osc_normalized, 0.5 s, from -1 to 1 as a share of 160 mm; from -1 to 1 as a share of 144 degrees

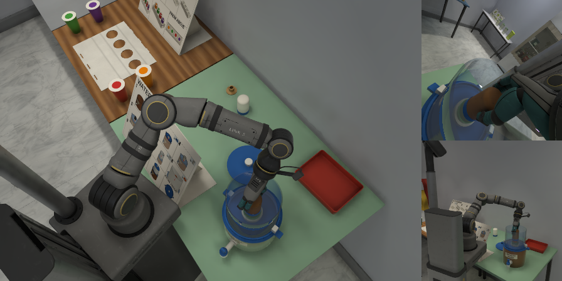R 314 -277 250, 0 0 -100, -100 7 0, 43, tips 13 11 104, 17 67 105, 2 66 105. Base. Camera 26 -453 1199, 33 37 -87, 65 -75 -7

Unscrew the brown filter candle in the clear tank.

[0.000, -0.002, 0.004, 0.000, 0.001, 0.426, 0.31, -0.007, -0.001, -0.001, 0.000, 0.000, 0.000, 0.000, 0.000, 0.000, 0.000, 0.000, 0.000]
